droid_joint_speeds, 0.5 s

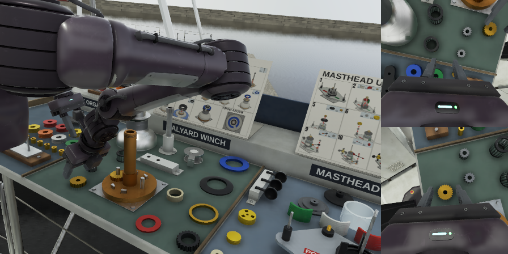R joints 83 29 -117 114 -29 -14 -100, 360 64 46, 7 55 -83, 99 -13 0, 57. L joints 95 58 -116 98 -49 16 -130, 495 212 84, 6 -42 -91, -99 -13 0, 41. Torso joints 805. Base. Camera -148 -561 501, 82 44 -37, 50 -86 8

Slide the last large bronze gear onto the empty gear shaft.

[-0.09, -0.02, -0.06, -0.08, 0.10, -0.02, -0.13, 0.49, 0.00, 0.00, 0.00, 0.00, 0.00, 0.00, 0.00, 0.63, 0.000, 0.000, 0.000, 0.000]
